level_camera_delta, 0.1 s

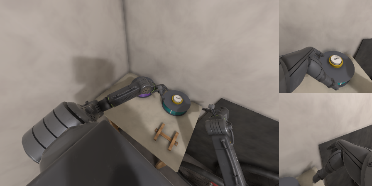R 419 495 303, 5 64 77, 99 -13 5, 61, tips 13 -11 103, 13 89 104, 5 37 63, -8 34 56, -18 33 50. L 174 513 416, 60 75 -28, -41 -1 -91, 61, tips 13 11 103, 13 -89 104, 5 -37 62, -8 -34 55, -18 -33 51. Base. Camera 670, 0 76 65, 100 0 0

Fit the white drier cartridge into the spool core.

done
